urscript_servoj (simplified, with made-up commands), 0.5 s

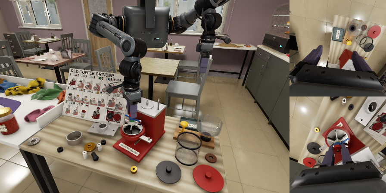R joints 95 16 -114 52 -75 18 23, 637 -210 952, 0 0 -100, -97 -24 0, 25. L joints 124 23 -123 90 -72 31 32, 540 169 1113, 0 0 -100, 87 -50 0, 94. Torso joints 441. Base. Camera 1210 -287 1344, -86 20 -47, 22 97 1
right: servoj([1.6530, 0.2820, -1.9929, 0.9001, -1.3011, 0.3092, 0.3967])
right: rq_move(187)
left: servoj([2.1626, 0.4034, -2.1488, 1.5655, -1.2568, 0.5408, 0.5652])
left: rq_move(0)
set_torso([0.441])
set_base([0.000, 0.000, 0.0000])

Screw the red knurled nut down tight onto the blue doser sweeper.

right: servoj([1.6489, 0.2864, -1.9761, 0.9003, -1.3096, 0.2961, 1.4320])
right: rq_move(209)
left: servoj([2.1634, 0.4035, -2.1488, 1.5655, -1.2579, 0.5423, 0.5646])
set_torso([0.439])
